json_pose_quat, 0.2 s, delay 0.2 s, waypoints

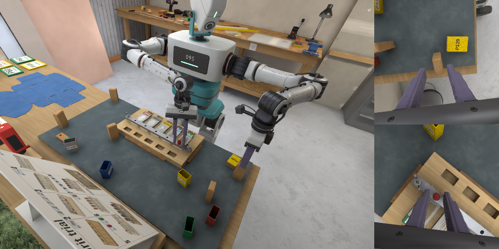R 436 143 927, 23 13 -97, 50 -87 0, 30. L 420 431 982, 2 0 -100, -100 -2 -2, 46. Base. Camera 923 427 1512, -67 -35 -65, -52 85 8
{"right": {"position": [0.436, 0.143, 0.927], "rotation": [0.034, -0.958, -0.256, -0.127], "gripper": 0.030}, "left": {"position": [0.420, 0.431, 0.982], "rotation": [0.005, -0.713, 0.701, -0.008], "gripper": 0.046}, "base": [0.000, 0.000, 0.000]}

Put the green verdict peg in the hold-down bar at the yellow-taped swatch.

{"right": {"position": [0.439, 0.139, 0.947], "rotation": [0.031, -0.957, -0.257, -0.133]}, "left": {"position": [0.420, 0.432, 0.983], "rotation": [0.006, -0.712, 0.702, -0.007]}, "base": [0.000, 0.000, -0.001]}
